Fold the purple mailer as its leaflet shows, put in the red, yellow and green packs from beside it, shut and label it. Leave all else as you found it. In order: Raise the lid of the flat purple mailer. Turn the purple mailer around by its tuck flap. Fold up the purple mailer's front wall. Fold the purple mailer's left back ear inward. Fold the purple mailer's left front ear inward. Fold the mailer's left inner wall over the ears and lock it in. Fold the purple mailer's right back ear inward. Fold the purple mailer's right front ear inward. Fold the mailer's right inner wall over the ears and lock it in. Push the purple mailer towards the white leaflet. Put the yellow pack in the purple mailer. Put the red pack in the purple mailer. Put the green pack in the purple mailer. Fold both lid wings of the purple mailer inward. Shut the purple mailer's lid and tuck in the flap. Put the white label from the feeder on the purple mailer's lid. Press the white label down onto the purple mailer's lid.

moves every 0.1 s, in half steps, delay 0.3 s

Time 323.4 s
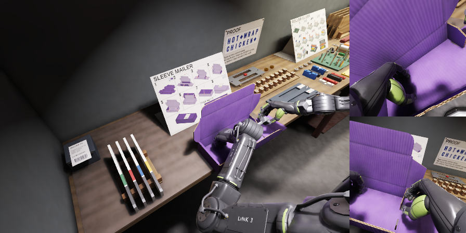C543 R596649401454589496457482588020t515529624i521565626m504565626r487565622l472567609e704603368 L551665374509599494550490414046t515484625i521423626m504423625r488422622l473420609e520631290

R516538452 Lm501503502
R479534465
R474522481 Li500501500
hold
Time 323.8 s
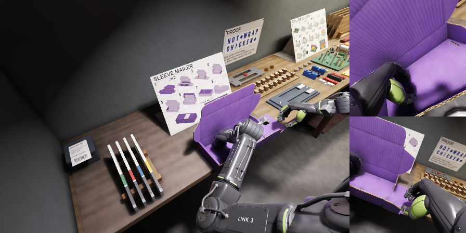C543 R615653393462593498454483587020t515529624i521565626m504565626r487565622l472567609e716587363 L551665374509599494550490414046t515484625i521423626m504422626r488422622l473420609e520631290

hold
Lm500503501
hold
hold
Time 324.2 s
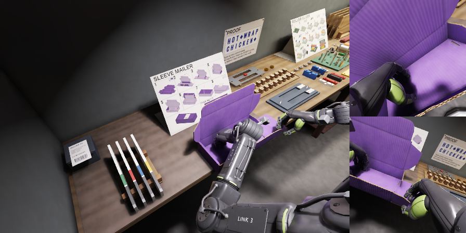C543 R611657390462592498454484587020t515529624i521565626m504565626r487565622l472567609e714594362 L551665374509599494550490414046t515484625i521423626m504423626r488422622l473420609e520631290

R500498500 Lm500504501
hold
Li500500499
hold
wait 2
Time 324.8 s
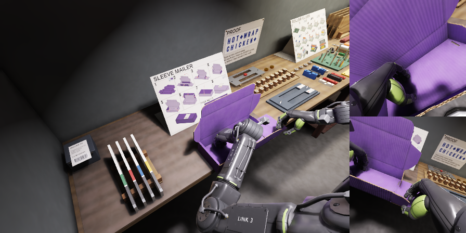C543 R612657390462593498454484588020t515529624i521565626m504565626r487565622l472567609e714593362 L551666374509599494550490414045t515484625i521424625m504423625r488422622l473420609e520631290

R481500519e484514511 Li500500501
R463502537498500499500
R450500545494498495500 Lm500503502
R445498541489496492500
R437496525483492490500t500502500
R432498507478490486500 Li500499500
